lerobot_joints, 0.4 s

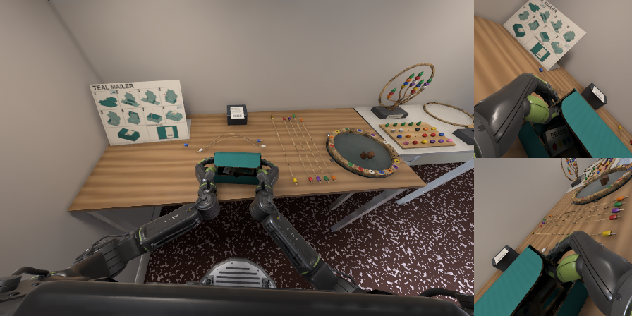R joints 4 10 -39 103 -55 -59 146, 517 -81 883, 85 41 -32, 44 -90 0, 6, tips 16 36 124, 23 58 127, 6 57 125, -10 43 56, -22 42 51. L joints 18 27 -58 107 -45 -73 161, 515 111 890, 85 -42 -31, -44 -90 0, 1, tips 15 -38 124, 24 -55 125, 5 -54 125, -10 -43 56, -22 -42 51. Torso joints 452. Base. Head 2 50. Camera 97 3 1417, 64 2 -77, 4 -100 0
{"right_j1.pos": 4.4, "right_j2.pos": 9.5, "right_j3.pos": -39.4, "right_j4.pos": 103.3, "right_j5.pos": -55.1, "right_j6.pos": -59.0, "right_j7.pos": 146.5, "right_grip.pos": 6, "right_thumb_x.pos": 16.4, "right_thumb_y.pos": 36.3, "right_thumb_z.pos": 124.0, "right_index_x.pos": 22.7, "right_index_y.pos": 57.9, "right_index_z.pos": 126.8, "right_middle_x.pos": 6.0, "right_middle_y.pos": 56.5, "right_middle_z.pos": 124.9, "right_ring_x.pos": -10.0, "right_ring_y.pos": 43.0, "right_ring_z.pos": 55.8, "right_little_x.pos": -22.0, "right_little_y.pos": 42.2, "right_little_z.pos": 50.9, "left_j1.pos": 17.9, "left_j2.pos": 26.9, "left_j3.pos": -58.1, "left_j4.pos": 107.2, "left_j5.pos": -44.7, "left_j6.pos": -72.8, "left_j7.pos": 160.8, "left_grip.pos": 1, "left_thumb_x.pos": 15.4, "left_thumb_y.pos": -38.4, "left_thumb_z.pos": 123.9, "left_index_x.pos": 23.6, "left_index_y.pos": -54.6, "left_index_z.pos": 125.0, "left_middle_x.pos": 5.4, "left_middle_y.pos": -53.9, "left_middle_z.pos": 125.5, "left_ring_x.pos": -9.8, "left_ring_y.pos": -42.9, "left_ring_z.pos": 56.2, "left_little_x.pos": -21.8, "left_little_y.pos": -41.8, "left_little_z.pos": 51.3, "t1.pos": 452.5, "forward.pos": 0.0, "left.pos": 0.0, "turn_left.pos": 0.0, "pan.pos": 2.0, "tilt.pos": 50.0}

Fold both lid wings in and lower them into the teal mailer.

{"right_j1.pos": 4.3, "right_j2.pos": 10.1, "right_j3.pos": -39.3, "right_j4.pos": 103.6, "right_j5.pos": -54.4, "right_j6.pos": -58.4, "right_j7.pos": 146.3, "right_grip.pos": 31, "right_thumb_x.pos": 15.3, "right_thumb_y.pos": 23.6, "right_thumb_z.pos": 124.0, "right_index_x.pos": 23.3, "right_index_y.pos": 66.6, "right_index_z.pos": 125.3, "right_middle_x.pos": 6.3, "right_middle_y.pos": 68.0, "right_middle_z.pos": 124.9, "right_ring_x.pos": -9.9, "right_ring_y.pos": 40.0, "right_ring_z.pos": 62.4, "right_little_x.pos": -21.6, "right_little_y.pos": 40.6, "right_little_z.pos": 55.1, "left_j1.pos": 17.8, "left_j2.pos": 27.8, "left_j3.pos": -58.2, "left_j4.pos": 107.4, "left_j5.pos": -44.3, "left_j6.pos": -71.5, "left_j7.pos": 161.1, "left_grip.pos": 0, "left_thumb_x.pos": 13.3, "left_thumb_y.pos": -52.0, "left_thumb_z.pos": 119.4, "left_index_x.pos": 21.6, "left_index_y.pos": -45.0, "left_index_z.pos": 121.2, "left_middle_x.pos": 5.8, "left_middle_y.pos": -44.6, "left_middle_z.pos": 120.9, "left_ring_x.pos": -10.0, "left_ring_y.pos": -42.7, "left_ring_z.pos": 55.9, "left_little_x.pos": -21.4, "left_little_y.pos": -41.8, "left_little_z.pos": 51.2, "t1.pos": 452.5, "forward.pos": 0.1, "left.pos": -0.1, "turn_left.pos": 0.0, "pan.pos": 2.0, "tilt.pos": 50.1}
